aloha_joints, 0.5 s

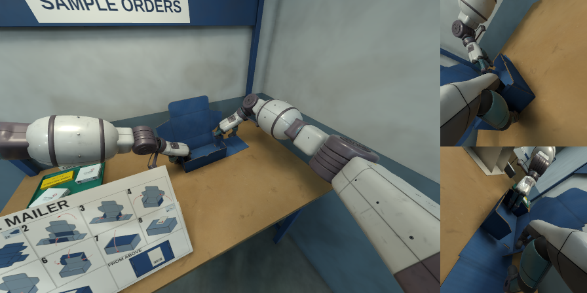R joints 101 16 -71 48 110 -70 -99, 927 16 51, 28 20 -94, -40 91 8, 27, tips 24 26 133, 25 91 135, 8 54 93. L joints 125 58 -119 110 61 -29 4, 740 233 26, 29 18 -94, -51 86 0, 4, tips 22 -50 152, 29 -74 153, 6 -74 154. Torso joints 425. Base. Head 3 40. Camera 225 4 568, 76 4 -64, 5 -100 0
[2.179, 1.010, -2.084, 1.914, 1.059, -0.498, 0.066, 0.03, 0.022, -0.050, 0.152, 0.029, -0.074, 0.153, 0.006, -0.074, 0.154, 1.764, 0.279, -1.236, 0.829, 1.927, -1.219, -1.727, 0.23, 0.024, 0.026, 0.133, 0.025, 0.091, 0.135, 0.008, 0.054, 0.093, 0.425, 0.000, 0.000, 0.000, 0.051, 0.698]

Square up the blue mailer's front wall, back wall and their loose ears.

[2.181, 1.010, -2.083, 1.917, 1.057, -0.502, 0.068, 0.00, 0.023, -0.067, 0.145, 0.029, -0.065, 0.150, 0.006, -0.067, 0.151, 1.770, 0.286, -1.243, 0.812, 1.954, -1.175, -1.790, 0.23, 0.024, 0.026, 0.133, 0.025, 0.091, 0.135, 0.009, 0.054, 0.093, 0.425, 0.000, 0.000, 0.000, 0.051, 0.698]
